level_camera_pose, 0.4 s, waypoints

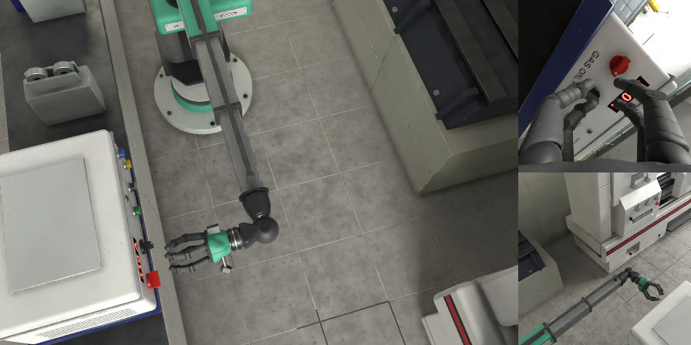R -217 1213 276, -96 1 -29, 18 -74 -65, 26, tips 18 -21 147, 18 21 147, -18 21 147, -18 -20 146. Camera 2048, 0 92 39, 100 0 0
R446803319404501471518426435026t500500500i500500500m500500500r500500500

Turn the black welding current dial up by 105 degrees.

R440803328404502472528490405026t500500499
